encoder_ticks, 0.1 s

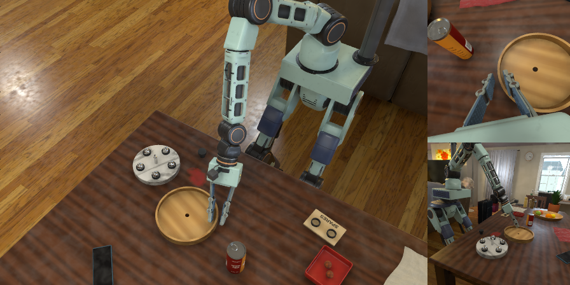R joints 24 57 23 103 14 -6 131, 650 4 39, 52 18 -84, 33 -95 0, 25. Torso joints 334. Camera 1171 373 1147, -52 -38 -76, -58 81 -1
2320,2693,2314,3225,2207,1975,3542,25,334

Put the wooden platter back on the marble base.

2321,2704,2316,3222,2205,1968,3538,26,334
